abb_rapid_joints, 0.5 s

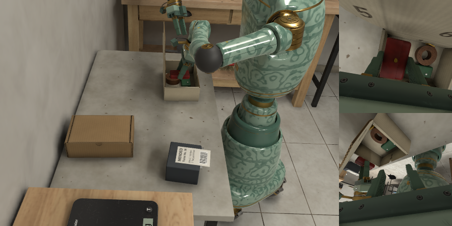R joints 100 58 -100 112 146 -78 97, 399 -162 196, -25 56 -79, -56 -75 -35, 46. L joints 91 27 -98 123 93 -106 132, 417 72 121, 32 2 -95, 0 -100 -2, 51. Torso joints 317. Base. Camera 555 1323 911, -6 -78 -63, -100 5 5
T_ROB_R: MoveAbsJ [100.5,58.1,-99.8,112.1,145.7,-77.9,96.6], vmax, fine, tool0;
T_ROB_R: g_MoveTo 45.6;
T_ROB_L: MoveAbsJ [90.5,26.6,-98.4,122.9,93.0,-106.2,132.4], vmax, fine, tool0;
T_ROB_L: g_MoveTo 50.8;
Set_torso [317.3];
Set_base [0.0,0.0,0.0];

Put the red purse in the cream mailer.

T_ROB_R: MoveAbsJ [72.5,59.6,-70.7,100.0,164.3,-78.9,103.5], vmax, fine, tool0;
T_ROB_R: g_MoveTo 38.6;
T_ROB_L: MoveAbsJ [82.2,22.7,-100.1,114.2,81.2,-100.8,128.0], vmax, fine, tool0;
T_ROB_L: g_MoveTo 45.3;
Set_base [-0.1,-0.1,0.0];
